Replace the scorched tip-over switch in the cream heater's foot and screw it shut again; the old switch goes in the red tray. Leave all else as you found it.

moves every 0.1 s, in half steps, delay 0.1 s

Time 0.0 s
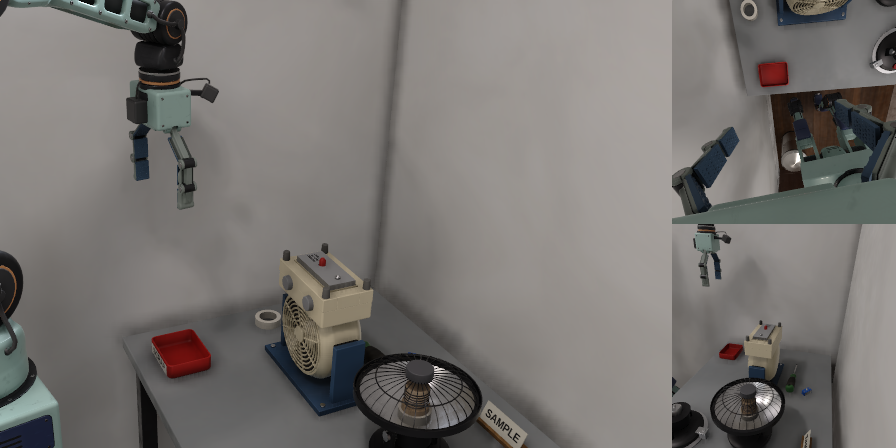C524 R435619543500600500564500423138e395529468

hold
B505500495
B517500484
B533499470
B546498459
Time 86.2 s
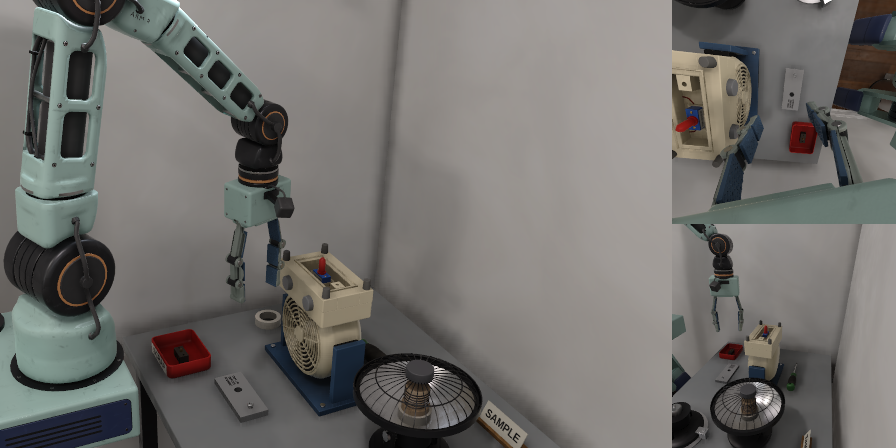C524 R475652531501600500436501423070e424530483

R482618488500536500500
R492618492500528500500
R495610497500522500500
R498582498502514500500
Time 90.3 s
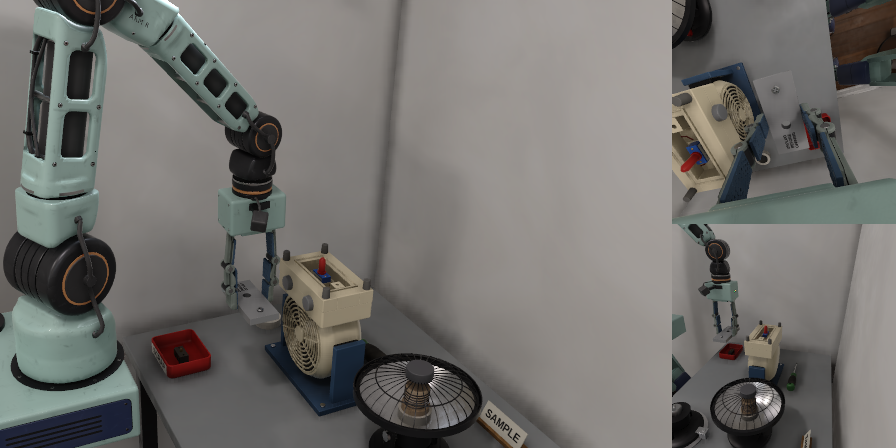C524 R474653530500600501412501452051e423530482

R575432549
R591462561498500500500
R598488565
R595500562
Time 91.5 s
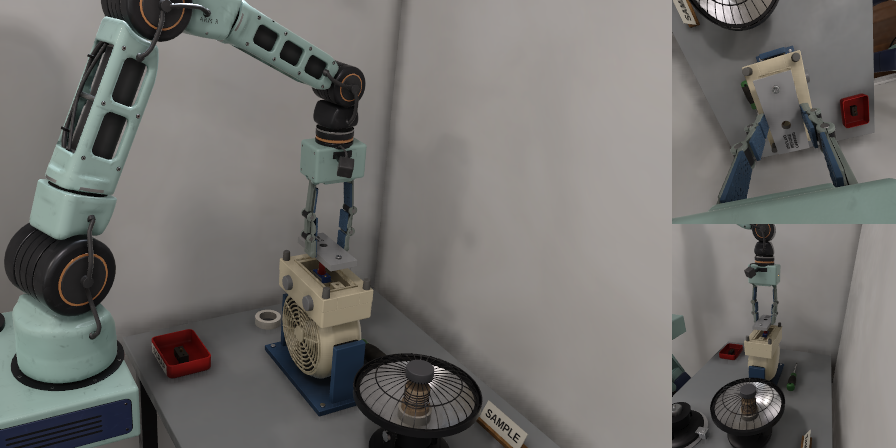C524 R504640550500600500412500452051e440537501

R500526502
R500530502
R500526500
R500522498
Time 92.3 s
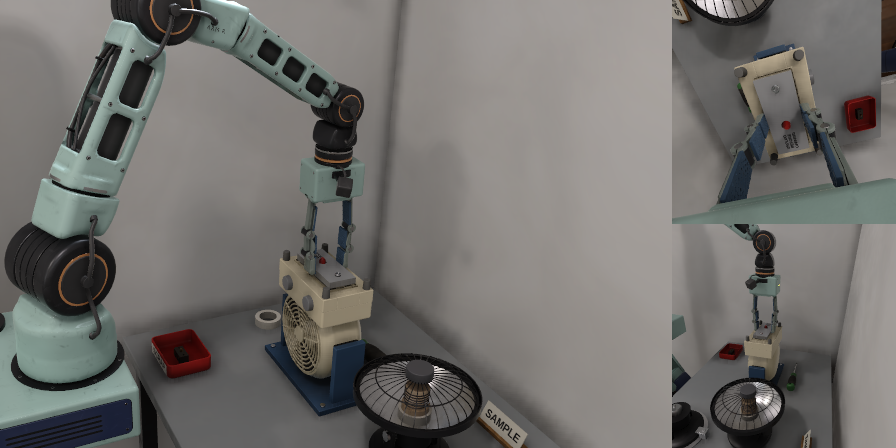C524 R504649550500600500412500452051e442538503

hold
R500502500500500500513
hold
hold
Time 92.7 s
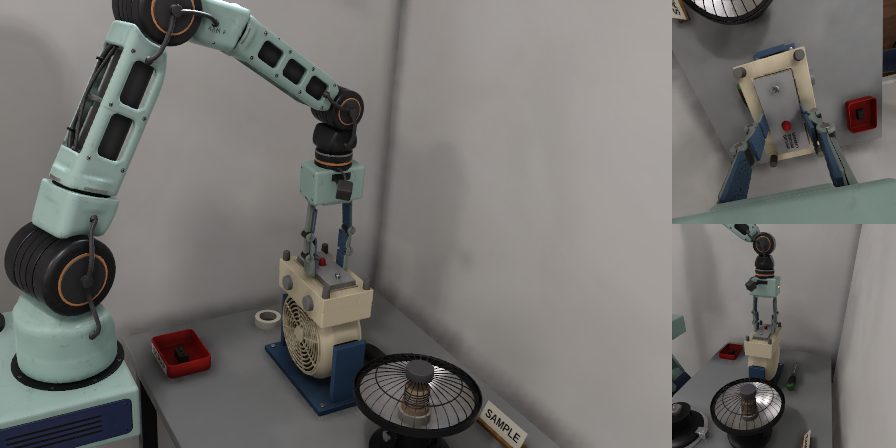C524 R505650550500600500412500452051e443539504

hold
R500494500
R500474500
R505452503502500500490
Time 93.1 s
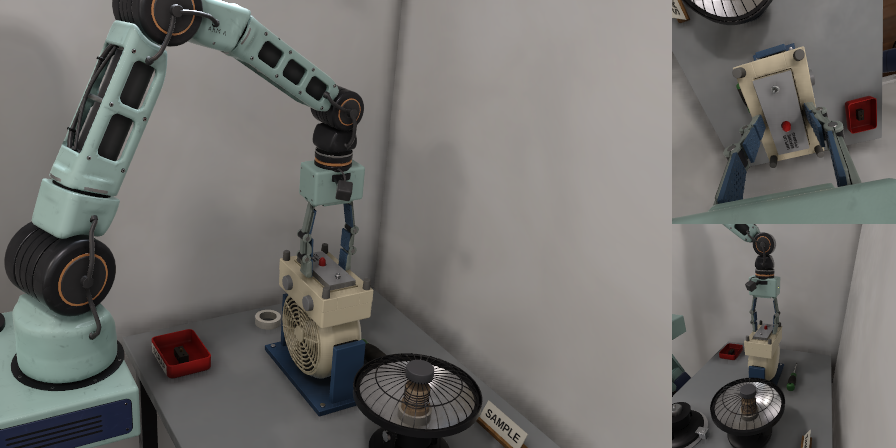C524 R505650550500600500412500452064e442538504

R532450513507500506500
R566464527512500511500
R596484539519500516500
R609506546523500517500
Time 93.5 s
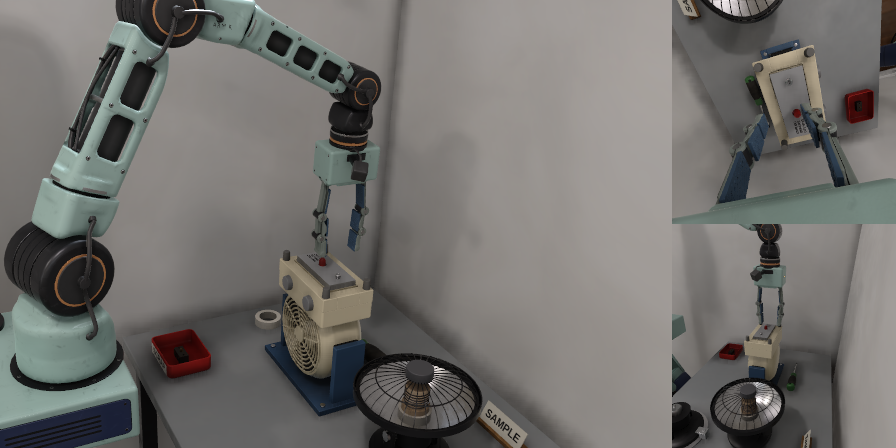C524 R512640553497600505412499452054e446540503

R600542540521500515500
R577578531518500512500
R543606518
R515622507
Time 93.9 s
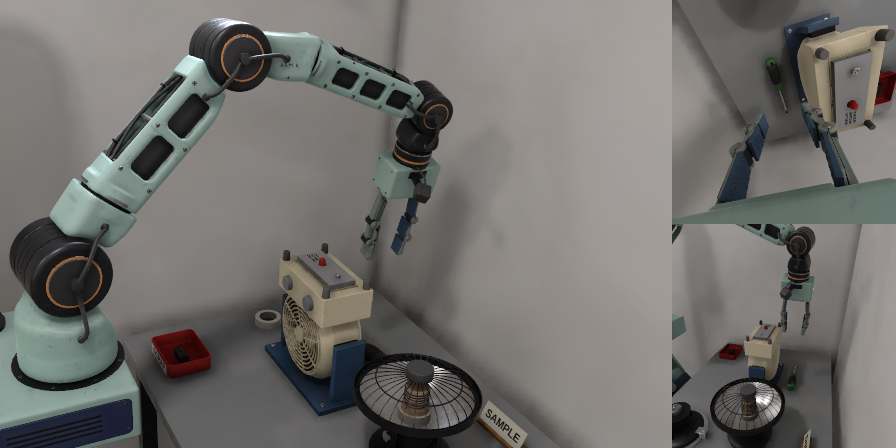C524 R532648562485597519413496451054e468555510

R500622502502500498500
R498618500
R500590500
R498558500
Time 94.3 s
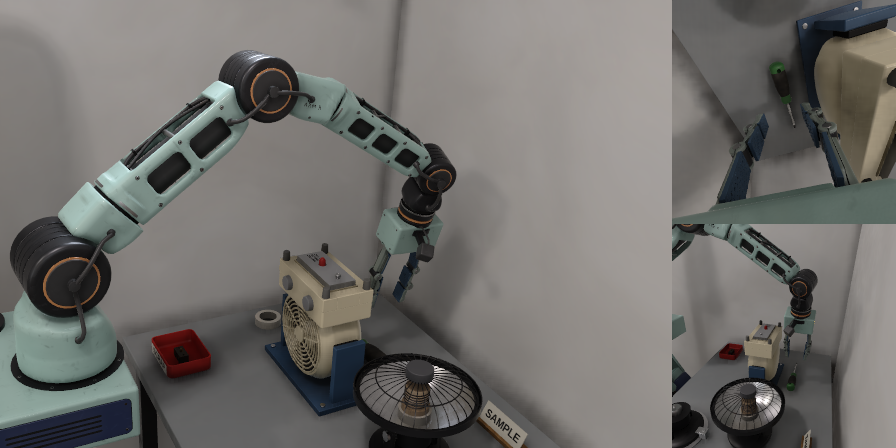C524 R534674563483596521413496451054e476565513

R498526500
hold
hold
hold
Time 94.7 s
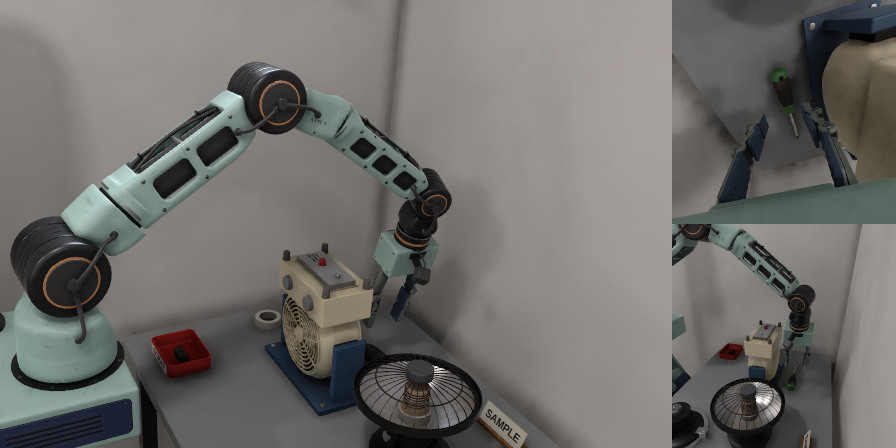C524 R534682563484597521413496451054e478569514

R500500500
R500504500500500498494
R497524497
R495544497502502498500
R491564494503502497500
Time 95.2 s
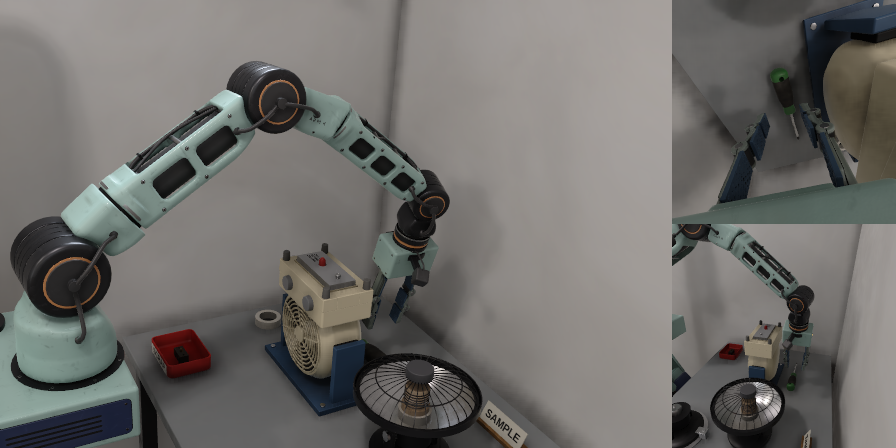C524 R534683563485597521413497451051e478569514

R491568494
R493558496500500498500
R498542500500500498500
R500532500
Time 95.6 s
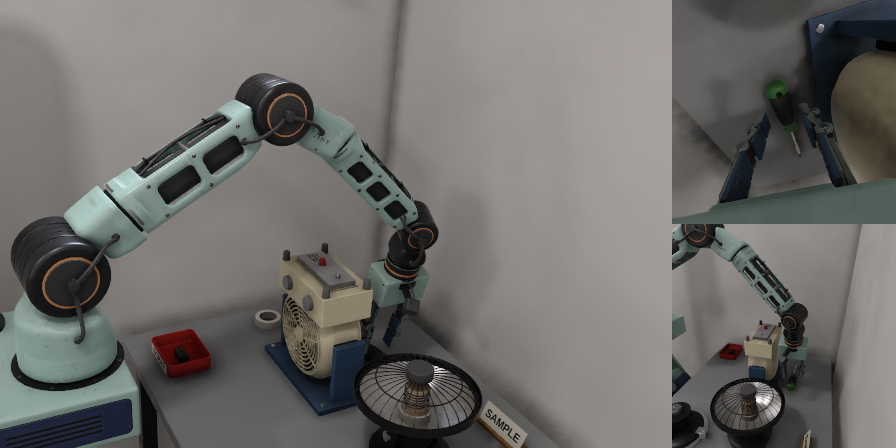C524 R532696561487597522413499452048e481573515

R500528498
R500516500
R500504500500500500460
R498500500500500500460
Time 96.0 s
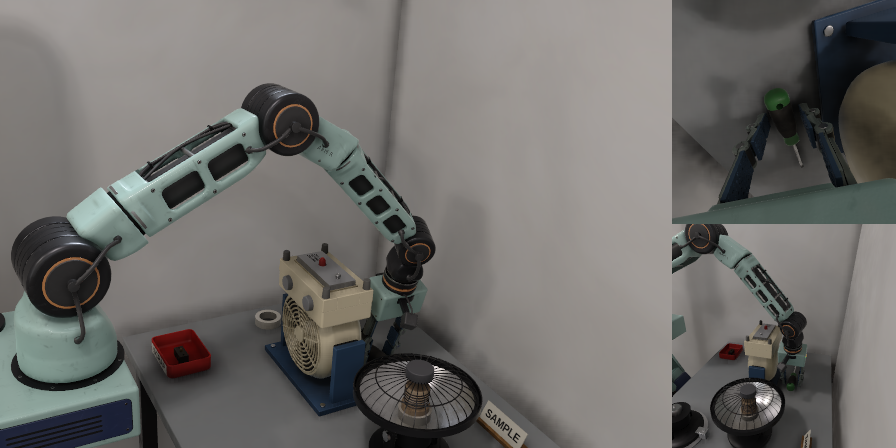C524 R532703561487597522413500452048e483577516

R500500500500500500460
R500500500500500500460
hold
hold
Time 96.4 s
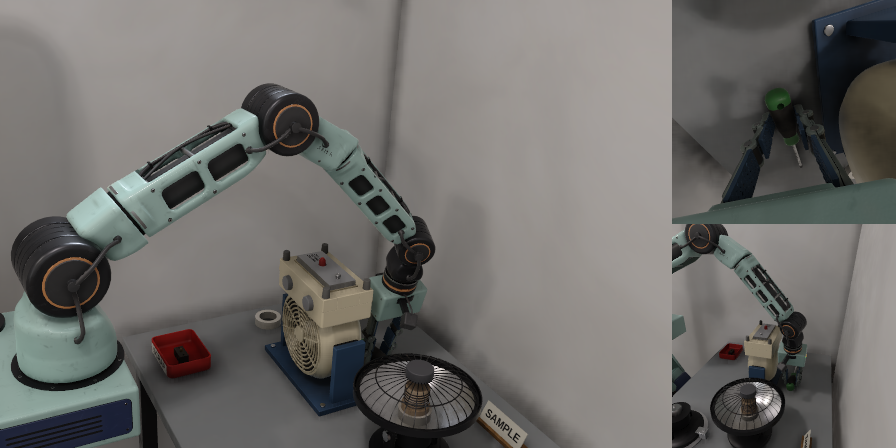C524 R532703561487597522412500452033e483577516

R500496500
R500476500
R500454500
R500446500
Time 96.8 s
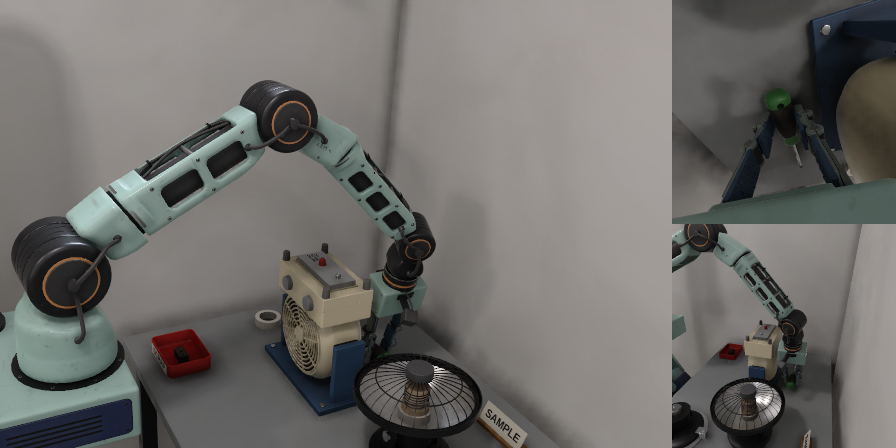C524 R532700561487597522413500452032e482575516

R500454500
R502474500
R500490500
hold
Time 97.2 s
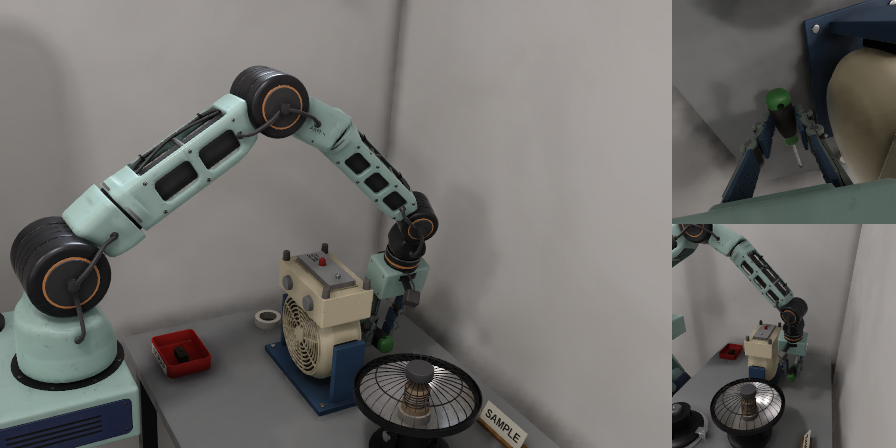C524 R532692561487597522412500452032e479570514

hold
R502474500
R502444500498500498500
R502410500
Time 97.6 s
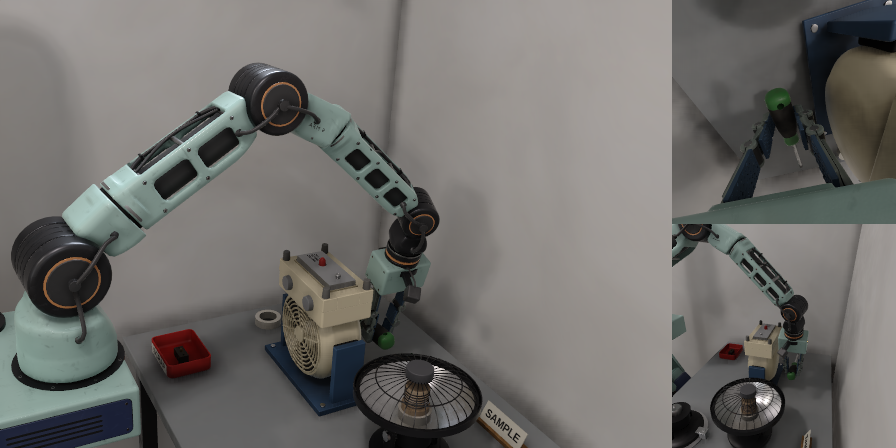C524 R532688561488597522412500452032e478569514

R502388502496498499500
R504376501496498499500
R505370503496500499500
R503372503496500499500
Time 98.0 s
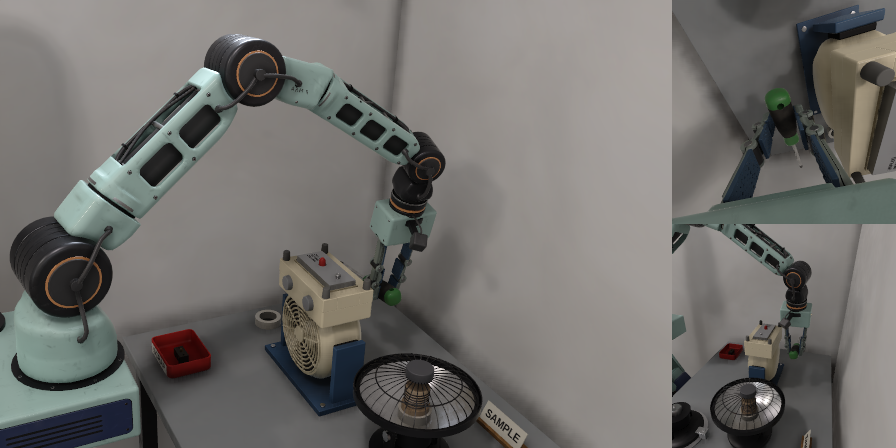C524 R533667562489597520413501451032e470559512

R505370503494498499500
R504372501493486496500
R504376501491470494500
R500394500488444489500
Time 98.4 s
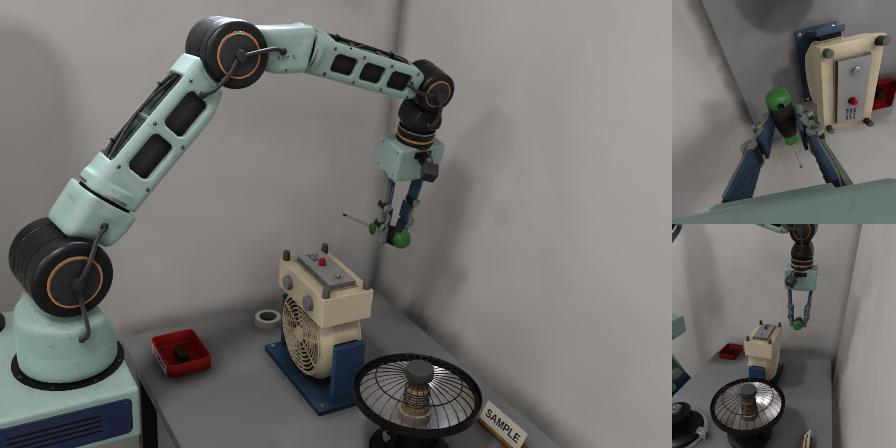C524 R534638562491598516415500447032e464553510

R500410498485420484500
R500436498486412481500
R500456498488410479500
R498470500495410478500
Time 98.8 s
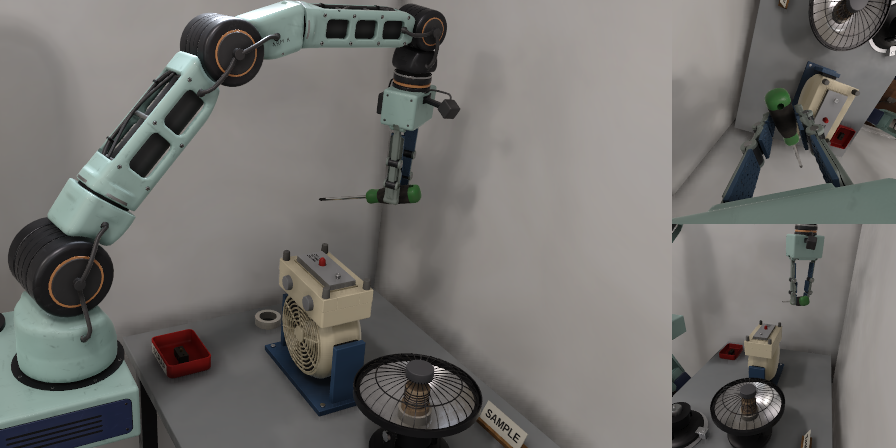C524 R534617562499600501462501408032e462552511

R500474500499408477500
R500478498503410476500
R498478500507410477500
R496478499511410480500
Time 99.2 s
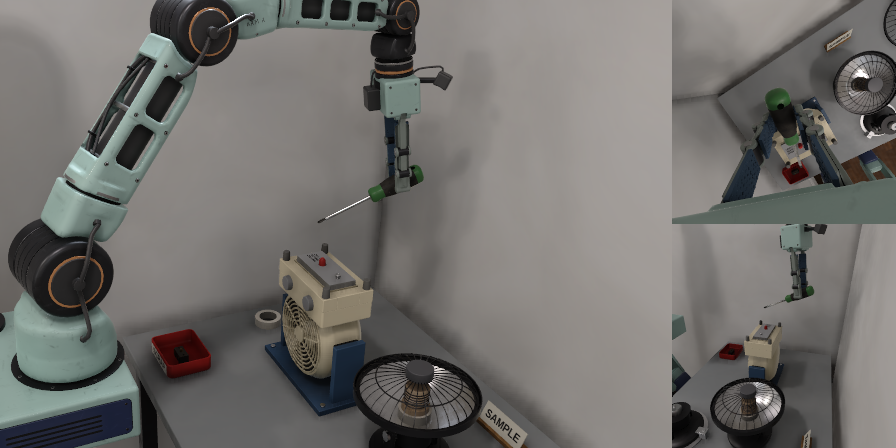C524 R534612562516599506530501405032e454544505

R496478499513408480500
R495480497518408482500
R491480494524410485500
R488478487529414488500
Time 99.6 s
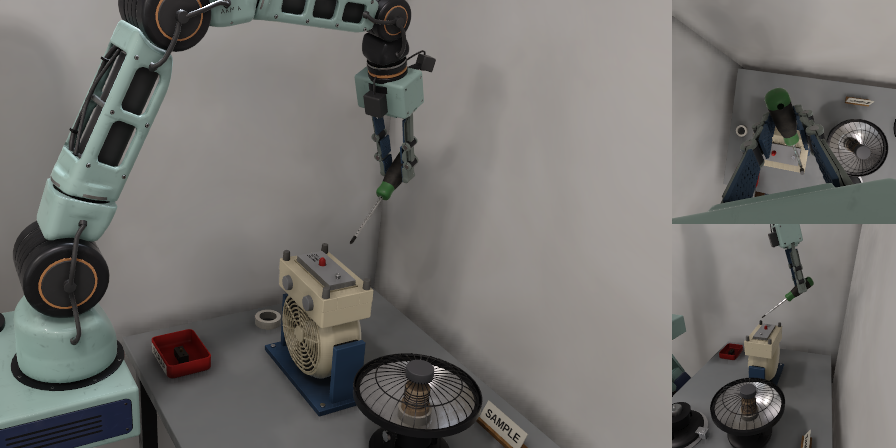C524 R532607561519594530584501446032e447537492

R483480482533418491500
R472484469542422495500
R460486456553428499500
R445490435566442508500
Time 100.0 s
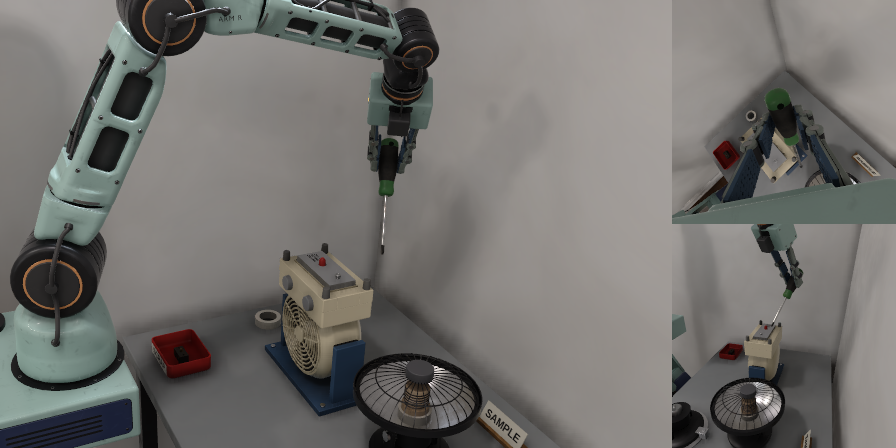C524 R527603556497579561600501504032e449536481

R434496418576458517500
R438508421575474521500
R454524439565484520500
R468538460551488517500
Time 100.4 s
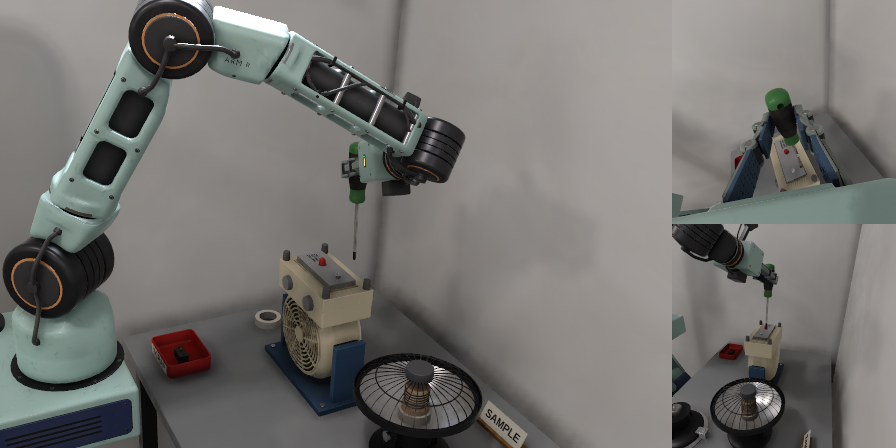C524 R514604540472536589595500530032e455538467

R483540476538494514500
R488528487523496509500
R495512497509498504500
hold
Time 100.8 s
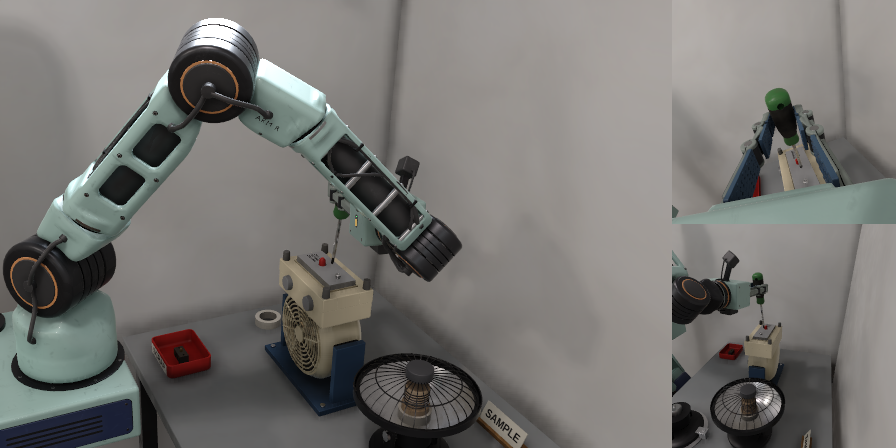C524 R511611535466511593594500534032e468547458

hold
hold
R500502498
R500506500
R500508500
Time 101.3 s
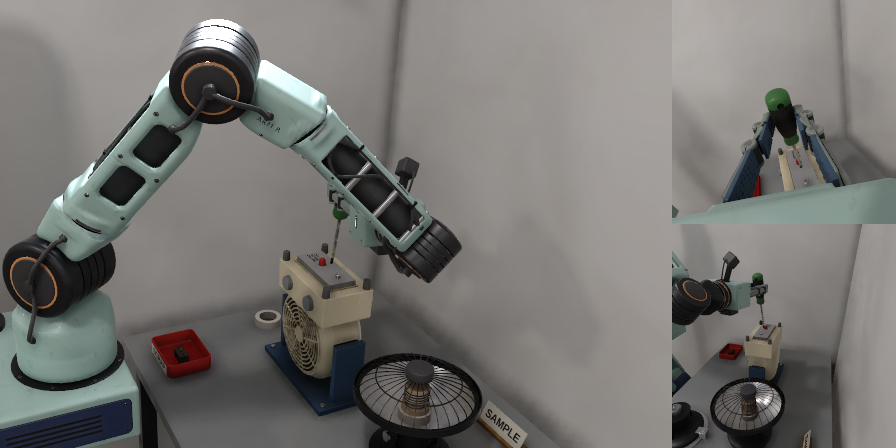C524 R511611536466510593594500534032e468548458

R500508500
R500508500
R500508500
R500508500
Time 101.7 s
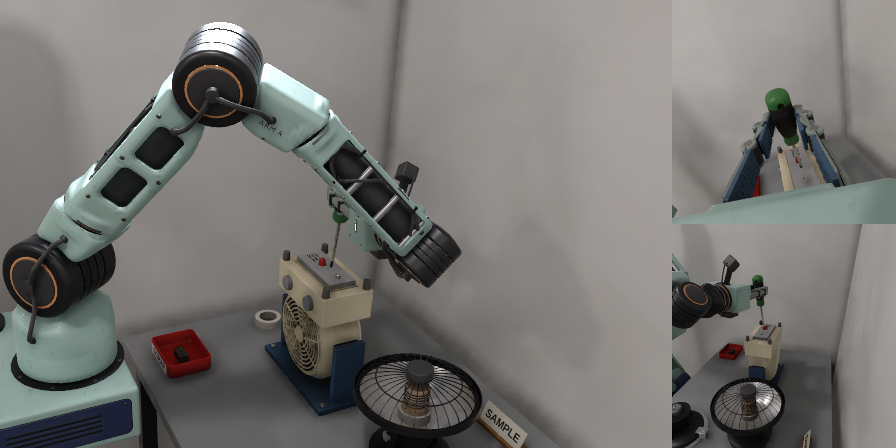C524 R511613536466510593594500534032e469548458

R500508500
R500508500
R500506500
R500500500
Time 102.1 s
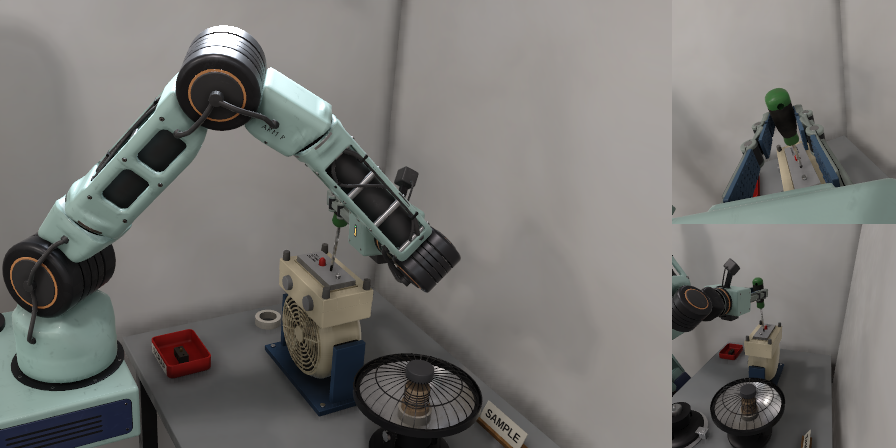C524 R511615536466510593594500534032e470549457

hold
hold
hold
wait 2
R500500500500500500507
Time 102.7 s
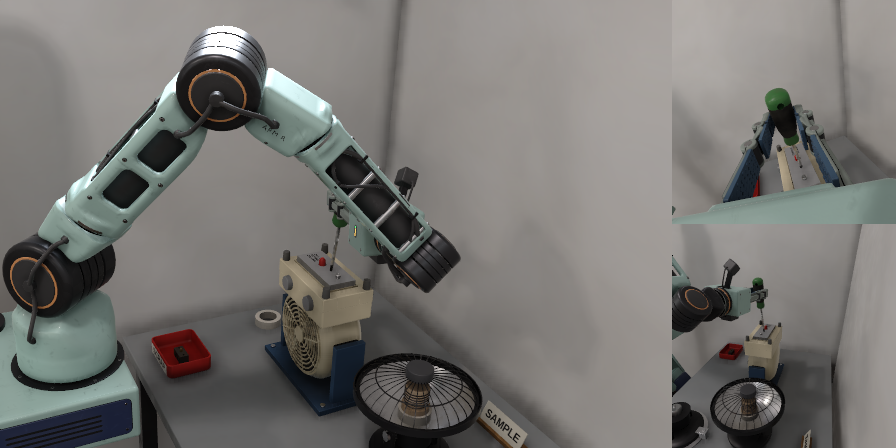C524 R511615536466510593594500534032e470549457

hold
R500500500498500500500
R500500500487500495500
R498500500474500490500
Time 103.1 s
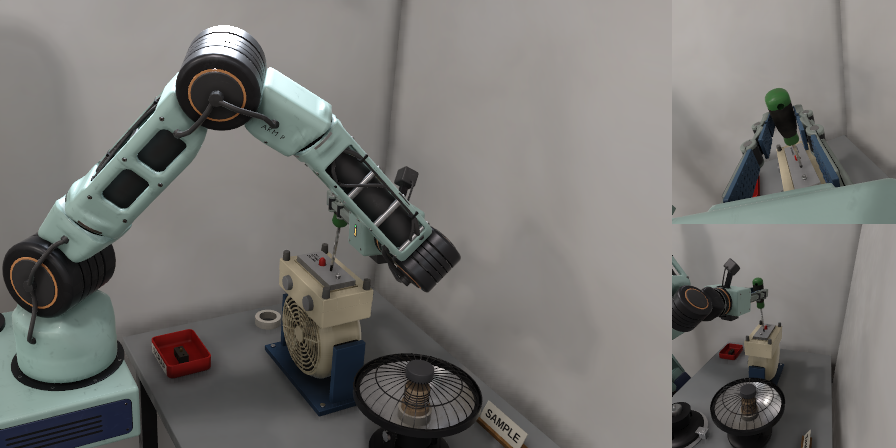C524 R511614536466511593594501534033e470549458

R498500502462500486500
R499500504456500484500
R499500504454500484500
R499500504453500481500
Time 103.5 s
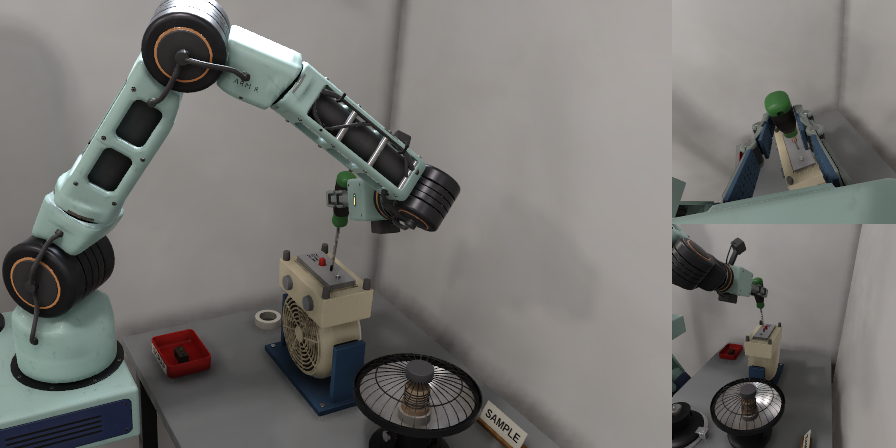C524 R511614536468541585594501535032e460541464

R499500506453500481500
R499502506454500484500
R499502506452500483500
R497504505453500481500
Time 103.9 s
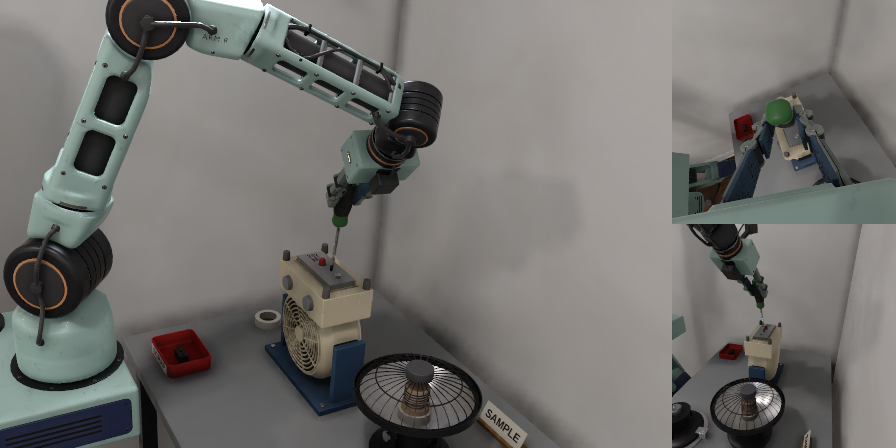C524 R510613536476572565594501534032e448535471

R496504507453500481500
R498504508452500483500
R498506508456500484500
R496506507460500485500
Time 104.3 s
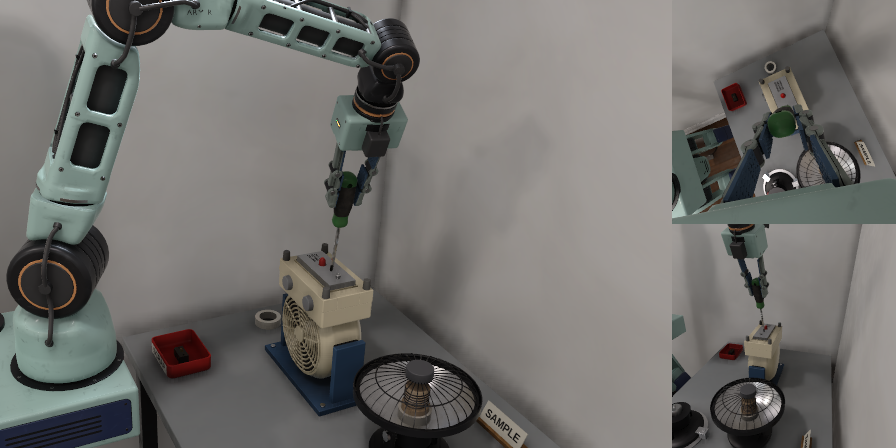C524 R510612537487592536594500534032e441532477

R497506505474500490500
R499506504488500497490
hold
hold
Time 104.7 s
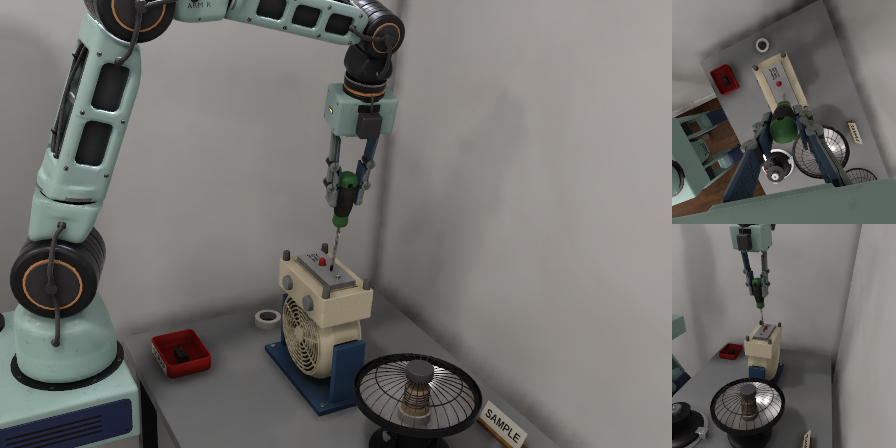C524 R510612538492597521594500534031e440532480

R498506502500500500500
hold
hold
R500490502
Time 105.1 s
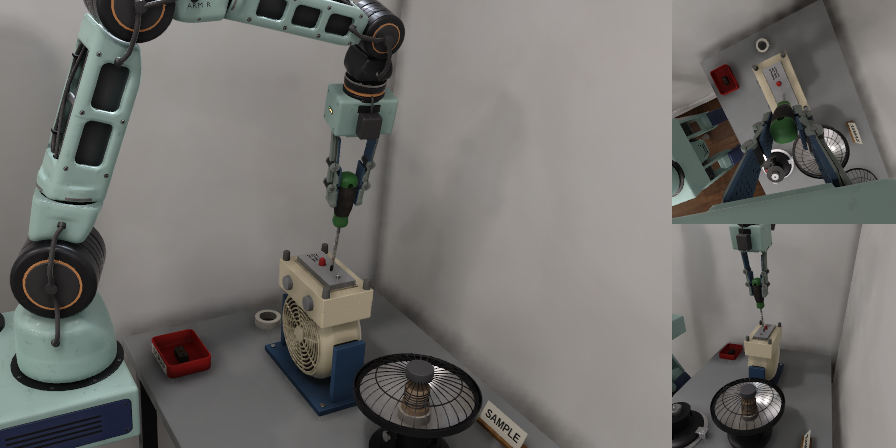C524 R510612538493597521594500534031e439532480

R499476504500496500500
R500470508496480499500
R500478516491462496500
R500488527486440491500
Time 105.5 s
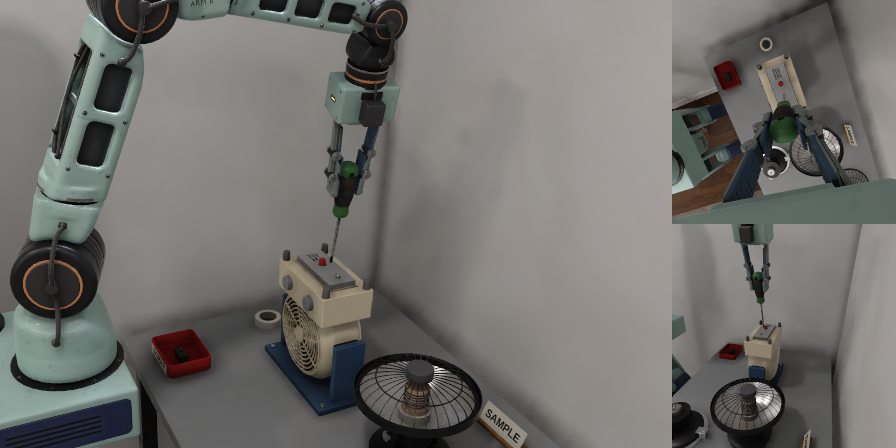C524 R510607539491598518590500543031e440533481

R496492530484424488500
R489494524487426487500
R486498517491434486500
R486498509494454489500
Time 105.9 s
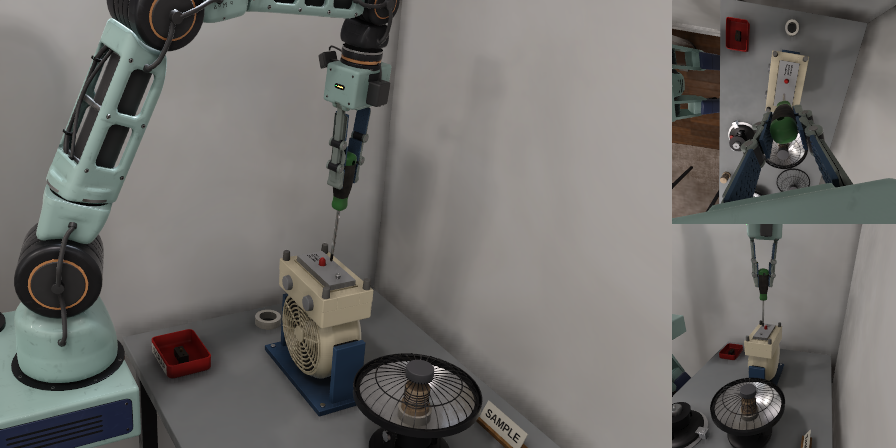C524 R509606544494600504560501580031e446535485

R491498504497470493500
R496500501500486498500
R500500500500496500500
hold
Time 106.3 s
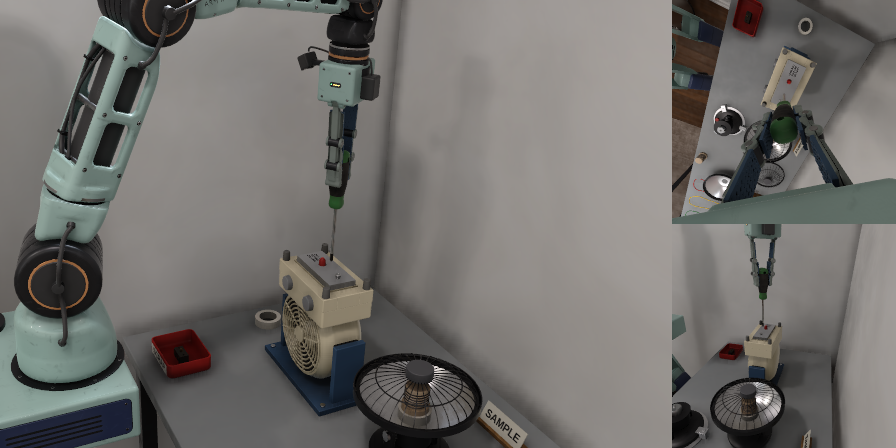C524 R507605546499600501538500593031e443534485

hold
R506504489500500500500
R513506478
R516506475
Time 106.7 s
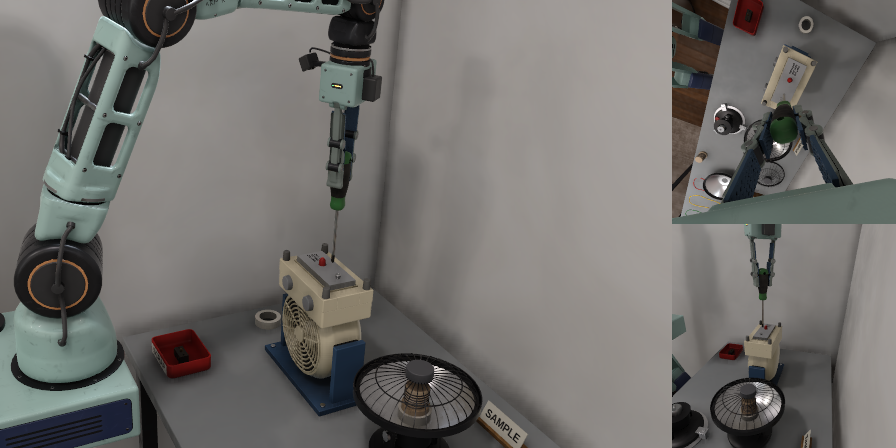C524 R508606544499600500538500593031e444534485

R513506478
R507508487
R503510497
R500510500
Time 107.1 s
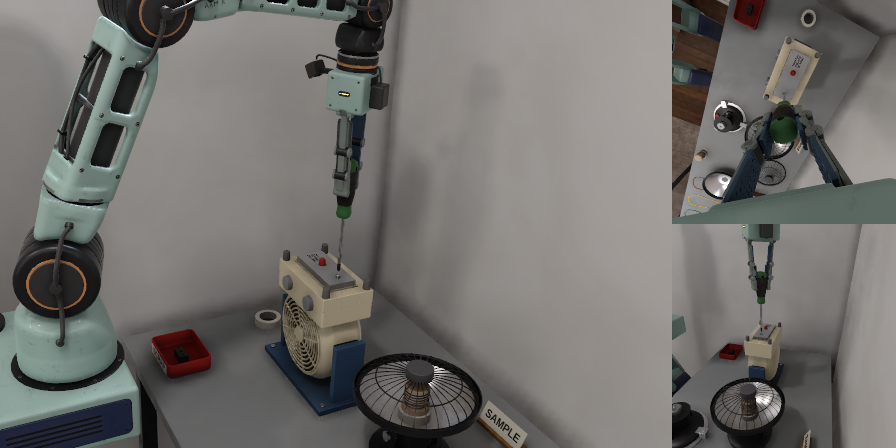C524 R510608540499600501538500593031e444534484

R500510500
R500510500
R500510500
hold
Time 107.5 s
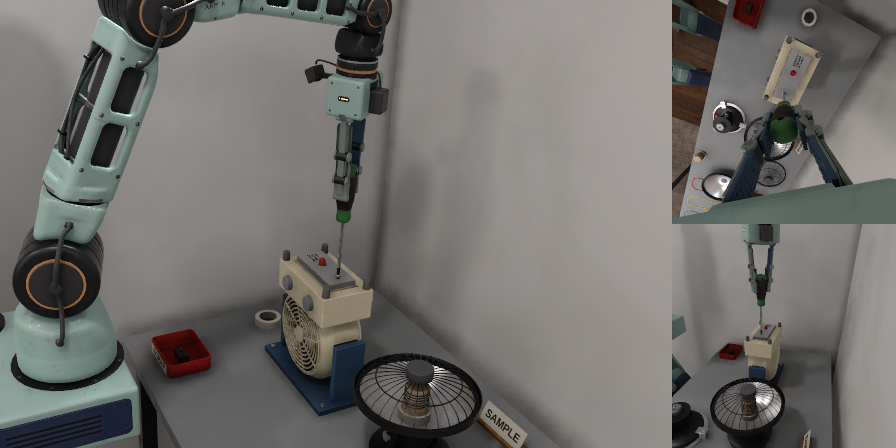C524 R510609540499600501538500593031e444534484

hold
R500510500500548500500
R498510500500596500500
R498510500498612500500
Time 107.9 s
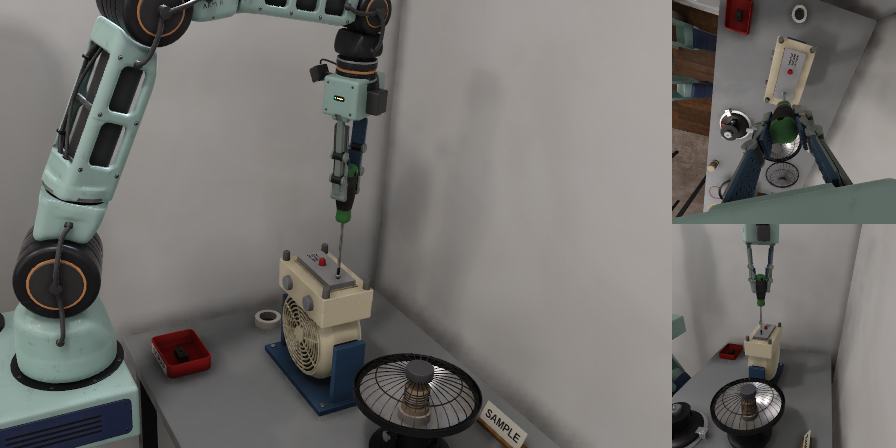C524 R510609540499600501560500580031e443534484

R498510500498612502500
R498510500500616502500
R498510500500616500500
R498510502500614500500
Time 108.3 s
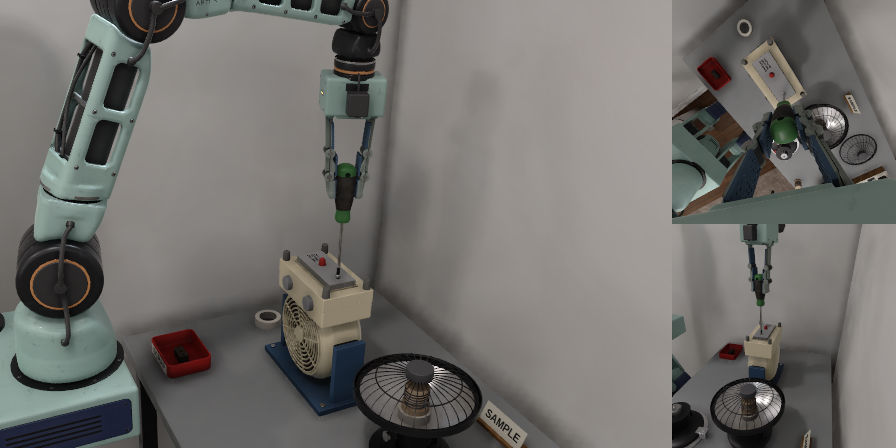C524 R510609540500600502600500507031e441533485

R500510502500614502500
R500510502500614502500
R500510502500616502500
R500510502500616500500
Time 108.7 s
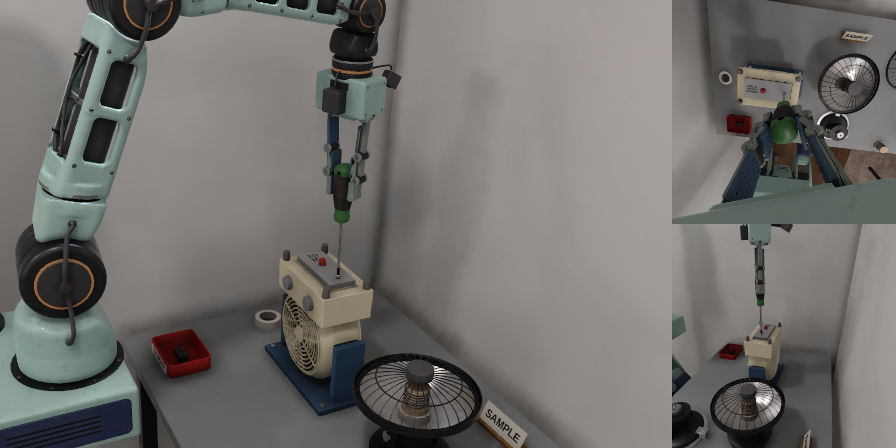C524 R509609540501600501571500429031e439533486

R500510502500616500500
R500510502500616502500
R502510502500614502500
R502510502500616502500
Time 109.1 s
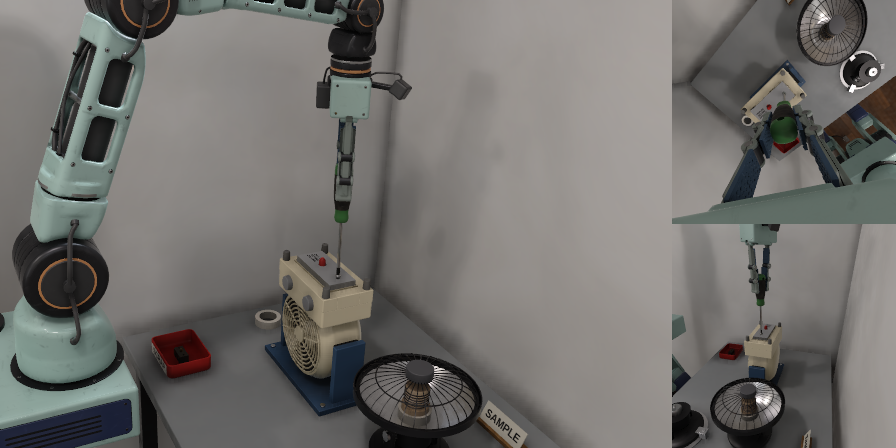C524 R509609541501600500503500400031e438533488

R502510502500614500500
R502510502500614500500
R502510500500614502500
R502510500500616502500
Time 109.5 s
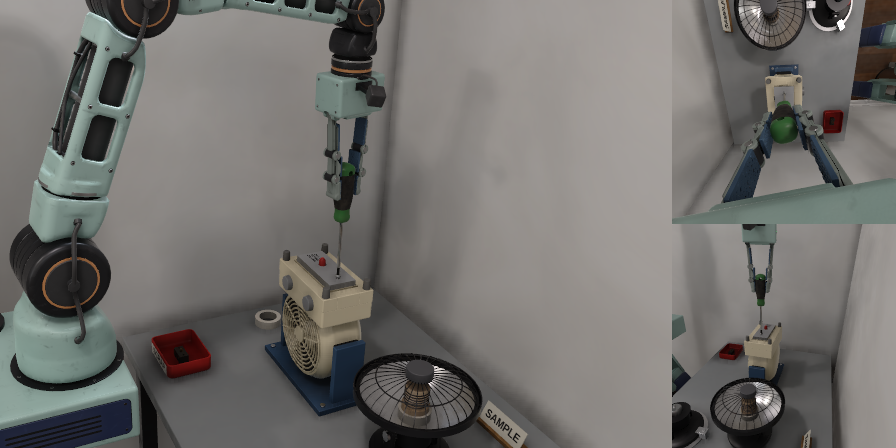C524 R509609541501600500425501433031e438533489

R502510500498616500500
R502510500498614500500
R502510498500606502500
R502510498500568502500
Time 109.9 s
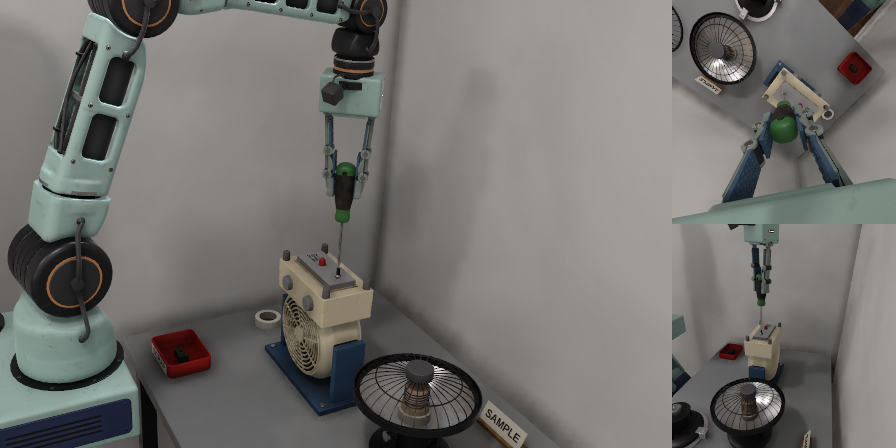C524 R510609541500600499403500524031e438534491

hold
R498510502498504500500
hold
R500510500
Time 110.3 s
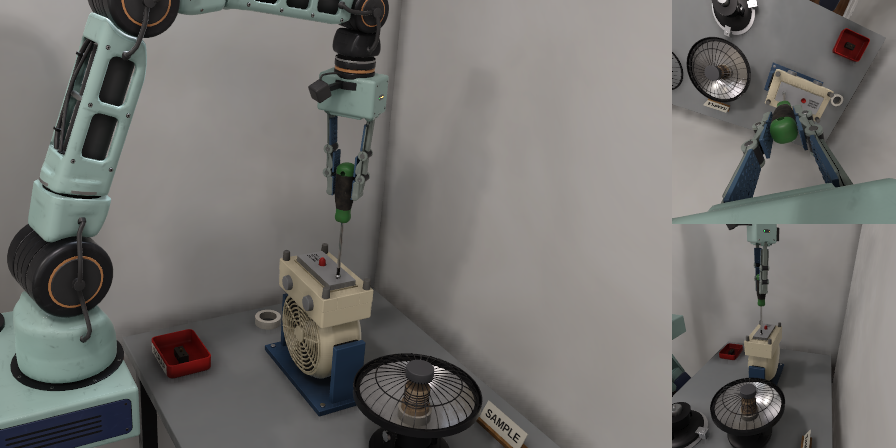C524 R510609541500600499410500543031e438534492

R500508500
R500498500
R500486500500492500500
R500484502500452500500
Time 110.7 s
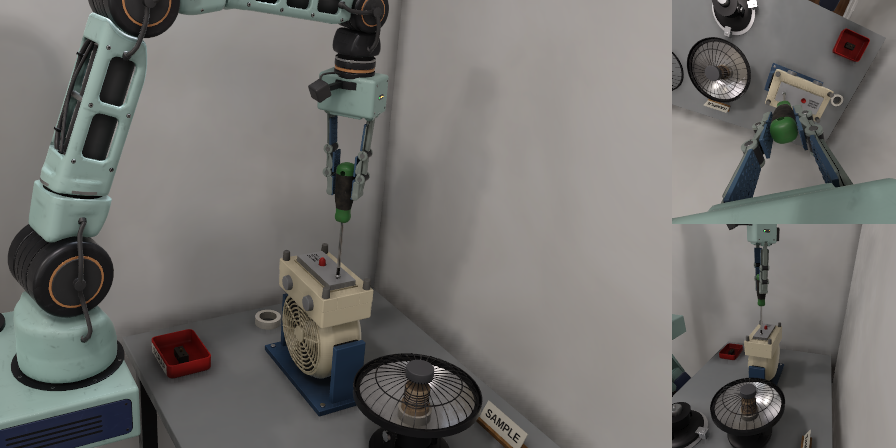C524 R510609541500600499409500542031e438534492

R500492502500410500500
R498500502500390500500
R498502502500386500500
R498500502500388500500
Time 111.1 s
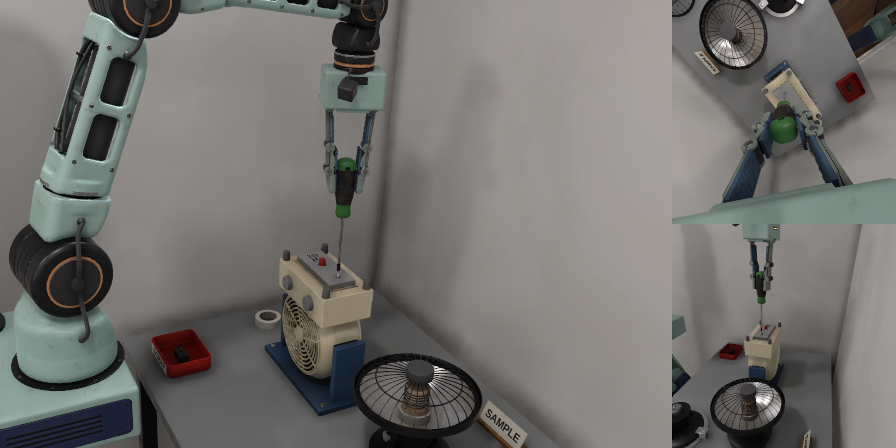C524 R510608541500600499403500476031e438533491

R498500500500386500500
R498498500500386500500
R498498500500388500500
R498500498500388500500
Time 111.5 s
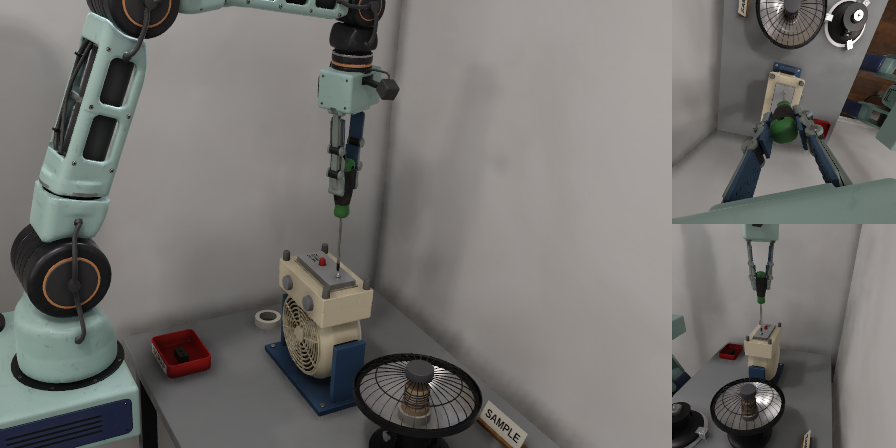C524 R509607541501600500456500410031e438533489

R498500498500388500500
R498498498500386500500
R498500498500388500500
R498500498500386500500
